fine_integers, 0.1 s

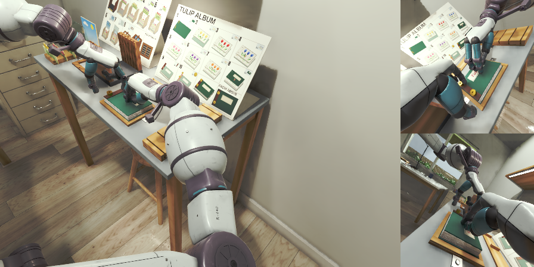R 652 240 44, -8 58 -81, -11 81 58, 0, tips 23 62 150, 35 69 156, 9 67 156. L 611 339 59, 0 0 -100, -92 38 0, 49, tips 22 -11 153, 23 -106 154, 9 -54 92. Base. Camera 369 -446 578, 48 54 -69, 78 -62 6
65245,24013,4448,2019,-29455,-9462,0,2259,6238,14987,3546,6858,15571,929,6749,15583,61068,33888,5868,-17468,26065,-31,4877,2170,-1112,15294,2251,-10637,15421,894,-5422,9222,0,0,0

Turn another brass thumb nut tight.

65184,24141,3737,2026,-29485,-9330,0,2145,5759,15167,3313,6109,15309,873,6152,15331,60599,36302,5783,-17516,26074,-41,4671,2213,-1151,15356,2276,-10183,15418,894,-5423,9233,2,4,-1
